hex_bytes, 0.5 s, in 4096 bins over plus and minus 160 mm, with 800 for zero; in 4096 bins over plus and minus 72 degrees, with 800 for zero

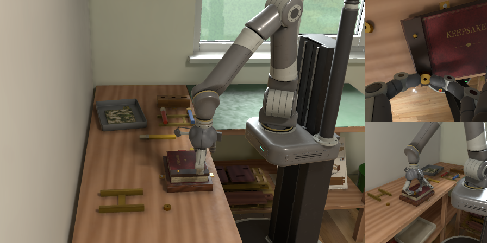R 96 833 1392, 0 100 0, 15 0 99, 16, tips 0 -22 158, 30 122 159, 0 17 160, -30 126 156. Base. Camera 913, 1 42 91, 100 -3 0

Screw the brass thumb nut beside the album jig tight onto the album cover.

7F77FE80280B804BF5FDE800800800800800800800800800800800800800800800
